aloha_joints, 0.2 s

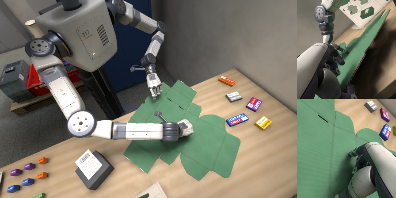R joints 62 24 -79 59 97 -48 -44, 634 -75 13, -6 3 -100, 40 91 0, 73, tips 15 -13 123, 15 105 124, 6 43 75, -10 40 67, -21 39 60. L joints 32 46 -73 127 2 -39 48, 416 14 78, 29 -31 -91, -62 66 -42, 27, tips 16 -18 107, 16 -76 107, 6 -44 74, -10 -40 66, -22 -39 60. Torso joints 752. Base. Camera 716 -387 726, -39 46 -79, 84 53 -11
[0.557, 0.805, -1.279, 2.210, 0.037, -0.673, 0.834, 0.28, 0.016, -0.018, 0.107, 0.016, -0.076, 0.107, 0.006, -0.044, 0.074, -0.010, -0.040, 0.066, -0.022, -0.039, 0.060, 1.087, 0.416, -1.378, 1.025, 1.692, -0.846, -0.761, 0.76, 0.015, -0.013, 0.123, 0.015, 0.105, 0.124, 0.006, 0.043, 0.075, -0.010, 0.040, 0.067, -0.021, 0.039, 0.060, 0.752, 0.000, 0.000, 0.000]

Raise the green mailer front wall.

[0.728, 0.804, -1.268, 2.233, 0.246, -0.737, 0.786, 0.27, 0.016, -0.019, 0.106, 0.016, -0.076, 0.108, 0.006, -0.044, 0.075, -0.011, -0.040, 0.066, -0.021, -0.039, 0.060, 1.075, 0.408, -1.375, 1.005, 1.700, -0.844, -0.783, 0.73, 0.015, -0.010, 0.124, 0.015, 0.106, 0.124, 0.006, 0.044, 0.075, -0.010, 0.040, 0.067, -0.021, 0.039, 0.060, 0.751, 0.000, 0.000, 0.000]
